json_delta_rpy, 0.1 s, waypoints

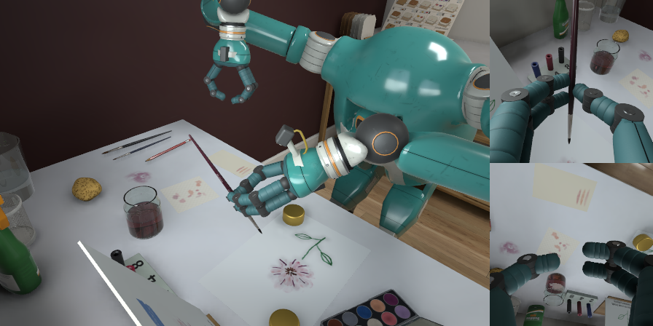R 464 -222 211, 12 5 -99, -42 91 0, 22, tips 0 -20 130, 12 19 130, -12 19 131. L 675 54 188, 61 -62 -50, -71 -70 1, 1, tips 0 10 145, 12 -9 147, -12 -9 146. Base. Camera 966 380 536, -57 -62 -54, -74 67 1

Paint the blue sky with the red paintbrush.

{"right": {"position": {"x": 0.5, "y": -0.6, "z": -0.4}, "rotation": {"roll": 0.4, "pitch": 0.4, "yaw": 0.7}, "thumb": {"thumb_x": 0.0, "thumb_y": -0.7, "thumb_z": 0.9}, "index": {"index_x": 0.0, "index_y": 0.6, "index_z": 0.9}, "middle": {"middle_x": 0.0, "middle_y": 0.1, "middle_z": -0.1}}, "left": {"position": {"x": -28.4, "y": 106.7, "z": -43.9}, "rotation": {"roll": 9.6, "pitch": 9.6, "yaw": 5.0}, "grip": 0.00, "thumb": {"thumb_x": 0.0, "thumb_y": -13.7, "thumb_z": -6.2}, "index": {"index_x": 0.0, "index_y": 11.6, "index_z": -5.1}, "middle": {"middle_x": 0.0, "middle_y": 11.7, "middle_z": -5.5}}, "base": {"forward": 0.1, "left": -0.1, "turn_left": 0.0}}
